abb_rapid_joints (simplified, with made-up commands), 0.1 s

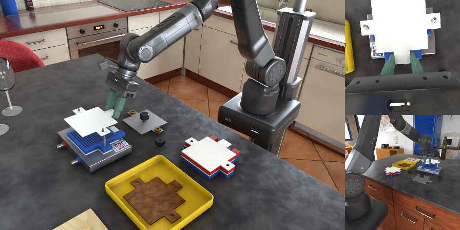R joints 19 40 76 8 39 -17, 639 -253 104, 42 -6 -90, -14 -99 0, 35. Torso joints 529. Base. Camera 1164 431 628, -66 -54 -53, -65 76 4
MoveAbsJ [19.5,40.1,76.4,8.0,38.8,-16.8], v10, fine, tool0;
g_MoveTo 35.2;
Set_torso [528.7];
Set_base [0.0,0.0,0.0];

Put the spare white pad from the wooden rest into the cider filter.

MoveAbsJ [19.5,40.5,76.7,8.1,38.2,-16.9], v40, fine, tool0;
g_MoveTo 32.2;
Set_base [-0.1,-0.1,0.0];
